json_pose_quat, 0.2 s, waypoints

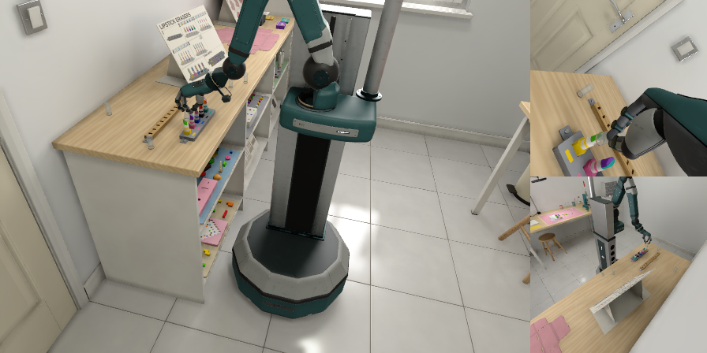R 114 -433 910, -14 -29 -95, 33 -91 23, 0, tips 10 37 123, 20 39 119, 6 65 127. Base. Camera 1166 61 1526, -77 -15 -62, -23 97 6
{"arm": {"position": [0.114, -0.433, 0.910], "rotation": [0.135, 0.974, 0.157, -0.093], "gripper": 0.000, "thumb": [0.010, 0.037, 0.123], "index": [0.020, 0.039, 0.119], "middle": [0.006, 0.065, 0.127]}, "base": [0.000, 0.000, 0.000]}

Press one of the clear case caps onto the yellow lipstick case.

{"arm": {"position": [0.115, -0.434, 0.892], "rotation": [0.130, 0.975, 0.156, -0.091], "thumb": [0.019, 0.069, 0.107], "index": [0.020, 0.038, 0.118], "middle": [0.005, 0.039, 0.115]}}
